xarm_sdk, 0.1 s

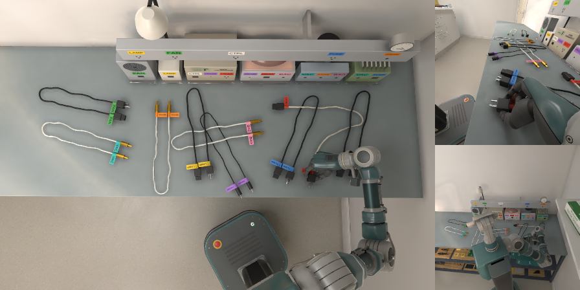R 255 -370 859, -29 39 -87, 78 63 3, 11, tips 14 28 124, 19 65 126, 7 45 63, -10 43 56, -22 41 51. Base. Camera 386 -26 2125, 12 -7 -99, -49 -87 0
arm.set_servo_cartesian([254.9, -369.7, 858.8, 178.3, -29.0, 129.6])
arm.set_gripper_position(101)
arm.move_thumb(14.1, 28.3, 124.2)
arm.move_index(19.3, 64.6, 126.1)
arm.move_middle(6.5, 44.8, 62.7)
arm.move_ring(-10.4, 43.1, 55.8)
arm.move_little(-21.9, 41.4, 51.3)
base.move(0.0, 0.0, 0.0)

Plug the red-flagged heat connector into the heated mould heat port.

arm.set_servo_cartesian([255.0, -369.9, 859.0, 178.3, -29.0, 129.5])
arm.set_gripper_position(116)
arm.move_thumb(15.1, 26.2, 124.2)
arm.move_index(15.4, 64.9, 124.8)
arm.move_ring(-10.6, 43.4, 55.4)
arm.move_little(-21.3, 40.7, 51.5)
base.move(-0.1, -0.1, 0.0)
